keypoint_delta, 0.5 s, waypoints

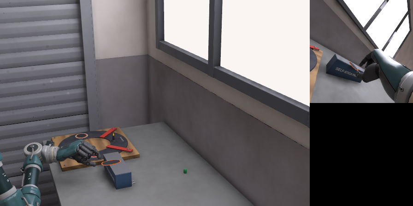R -235 705 1402, 81 59 -2, 59 -81 1, 11, tips 15 28 125, 15 64 125, 7 44 74, -10 40 66, -21 39 59. Base. Camera 783, -1 33 94, 100 2 0

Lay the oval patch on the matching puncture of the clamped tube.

R531512499497504499503497499t500500500i500500500m500499499r500500500l501500499 B500500500
